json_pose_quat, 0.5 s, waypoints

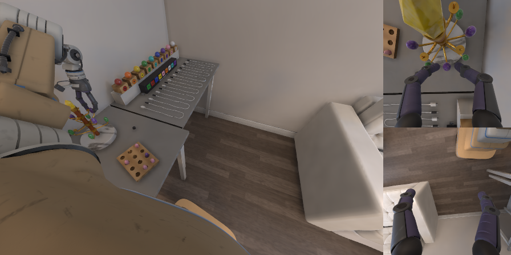R 340 -374 302, 0 0 -100, 0 100 0, 126, tips 0 -74 146, 0 74 147. L 224 715 163, -26 -5 -97, -18 98 0, 29, tips 0 23 146, 0 -23 146. Base. Head 32 50. Camera 87 43 585, 54 34 -77, 53 -85 0
{"right": {"position": [0.340, -0.374, 0.302], "rotation": [0.001, 0.000, -1.000, 0.000], "gripper": 0.126, "thumb": [0.000, -0.074, 0.146], "index": [0.000, 0.074, 0.147]}, "left": {"position": [0.224, 0.715, 0.163], "rotation": [0.131, 0.090, -0.987, 0.012], "gripper": 0.029, "thumb": [0.000, 0.023, 0.146], "index": [0.000, -0.023, 0.146]}, "base": [0.000, 0.000, 0.000], "head": [0.559, 0.873]}

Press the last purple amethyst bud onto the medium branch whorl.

{"right": {"position": [0.339, -0.374, 0.303], "rotation": [0.000, 0.000, -1.000, 0.000]}, "left": {"position": [0.229, 0.705, 0.196], "rotation": [0.128, 0.092, -0.987, 0.013], "thumb": [0.000, 0.024, 0.146]}, "head": [0.557, 0.873]}
